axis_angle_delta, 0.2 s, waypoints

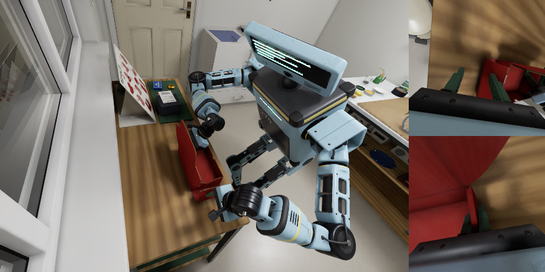R 534 -55 19, 59 -2 -81, -1 -100 1, 9. L 535 253 64, 20 -42 -89, -3 -91 42, 56. Base. Camera 775 488 734, -37 -61 -71, -92 37 16

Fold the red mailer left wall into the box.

right position: 0.1 -0.1 -0.9; rotation: -0.29 -0.83 -0.48 2.2; gripper: 0.0
left position: -0.1 -2.2 1.1; rotation: -0.33 -0.85 0.40 7.4; gripper: 6.5
